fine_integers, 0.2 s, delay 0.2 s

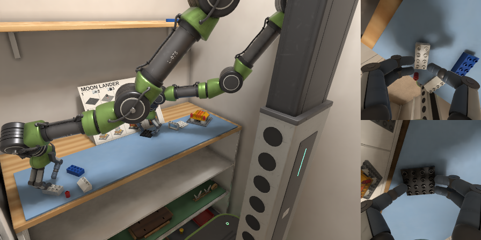R 535 166 21, 0 -1 -100, -85 -53 1, 49, tips 0 -34 130, 12 32 131, -12 32 131. L 379 671 55, 0 0 -100, 64 -77 0, 23, tips 0 20 130, 12 -19 131, -12 -19 131. Base. Camera -396 727 626, 69 -58 -44, -63 -77 3
53482,16557,2116,27422,-15187,16,4897,0,-3393,12998,1151,3233,13125,-1152,3196,13127,37922,67130,5472,-29549,-10657,16,2270,0,2042,12990,1152,-1945,13051,-1151,-1931,13068,0,0,0

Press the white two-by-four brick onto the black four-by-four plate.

53446,16529,1708,27428,-15187,28,4727,0,-3140,12951,1152,2988,13071,-1152,3009,13081,37915,67129,5473,-29553,-10658,19,2243,0,2048,12984,1151,-1994,13044,-1152,-1941,13060,-3,8,-1
